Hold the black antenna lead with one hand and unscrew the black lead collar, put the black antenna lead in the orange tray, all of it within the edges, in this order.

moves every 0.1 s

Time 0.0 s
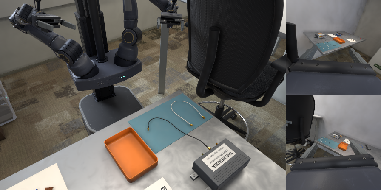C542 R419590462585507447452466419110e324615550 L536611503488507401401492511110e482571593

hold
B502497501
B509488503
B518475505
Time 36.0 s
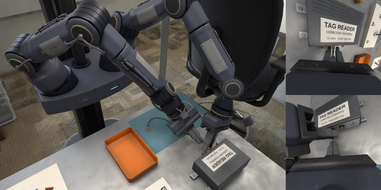C542 R551657362560573467424539448001e465554383 L554657355480592466423463448014e530551419

R499499500 L503498501523500466486
L502498501515500479500
hold
hold
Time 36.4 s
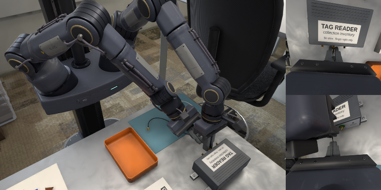C542 R551657362560573467424539448001e465554384 L555657355503598482418492444008e510548407

L499500500500500499500
hold
L499500500499500501500
L497501500492500512500
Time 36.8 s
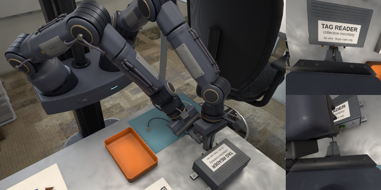C542 R551657362560573467424539448001e465554384 L555657355502598480418491444007e510548407

L496501500484500524500
L495501499476500536500e572521539
L495500499472500542500
L496499499473500540500
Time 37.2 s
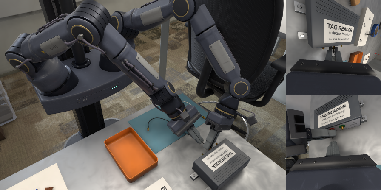C542 R551657362560573467424539448001e465554384 L555656354462580454433441454007e537555422

L497498499477500533510
L497499499486499520507
hold
hold
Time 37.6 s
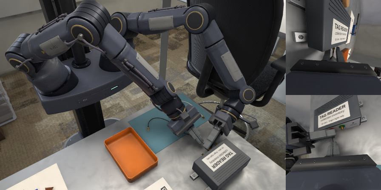C542 R551657362560573467424539448001e465554383 L554656354440552439457415470017e549570429

L499499501501500498500
L500500501508500488500
L500501501516500476500
L498500501524501466500
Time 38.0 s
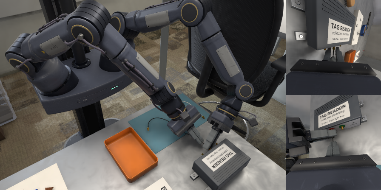C542 R551657362560573467424539448001e465554384 L554657354454572448440432459014e544562426

L500501502529500460500
L502499501528500460500
L502498501524500465486
L502498502515500477500
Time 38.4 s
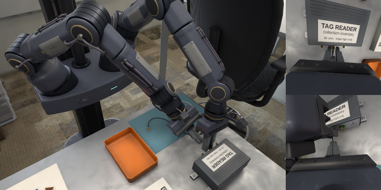C542 R551657362560573467424539448001e465554384 L555657355495597476419482445014e516548410

hold
L501500502
L499500500501500500500
hold
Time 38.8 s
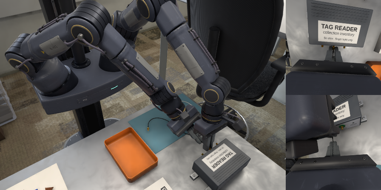C542 R551657362560573467424539448001e465554384 L555656355504598482417493444008e510548407

L498500500500500500500
L497501500493500510500
L496501500485500523500
L495501499476500536500e573519539
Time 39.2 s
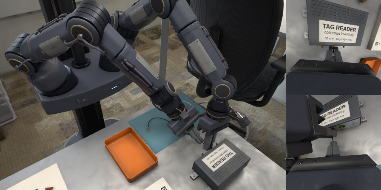C542 R551657362560573467424539448001e465554384 L555656355484593468421468447007e520548413

L495501499472500542500
L495499499472500540500
L496499499476499534510
L497499499485499522507
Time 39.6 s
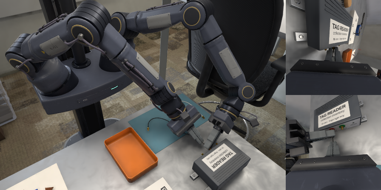C542 R551657362560573467424539448001e465554384 L554656354442555440454417469007e546565427

L497499500494500509500
hold
L499499500501500499500
L500500500507500490500
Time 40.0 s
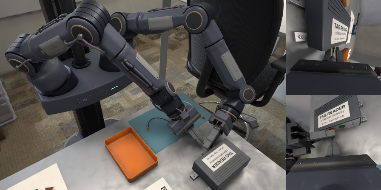C542 R551657362560573467424539448001e465554384 L554656354441553439455416469014e549569429

L500501501516500477500
L499501501524500466500
L500502502528500460500
L501500502528500460500
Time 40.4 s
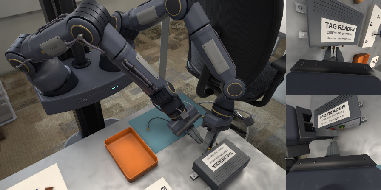C542 R551657362560573467424539448001e465554384 L554657355471587460427452450014e531552418

L502498502524500465486
L502497501516500476500
L501498501507500489500
L499500501502500497500
